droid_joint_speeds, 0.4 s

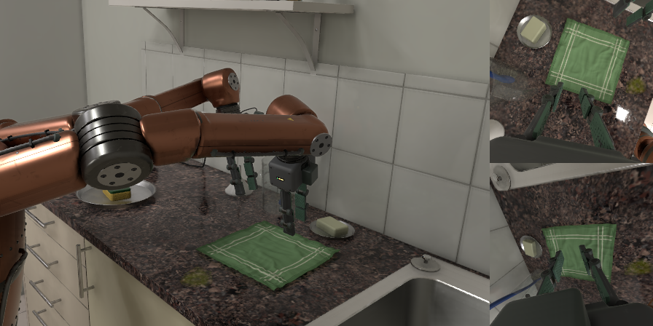R joints 119 33 -123 39 -26 68 -118, 805 -22 133, 19 32 -93, -68 -64 -36, 40. L joints 124 -11 113 90 95 98 -102, 733 197 140, 23 -23 -95, -77 -64 -3, 40. Torso joints 298. Camera 501 -980 566, 18 94 -29, 98 -18 4

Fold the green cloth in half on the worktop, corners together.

[-0.17, -0.14, -0.02, -0.24, 0.10, -0.09, 0.08, 0.71, -0.06, -0.15, 0.04, -0.12, -0.20, -0.05, 0.09, 0.71, 0.004]
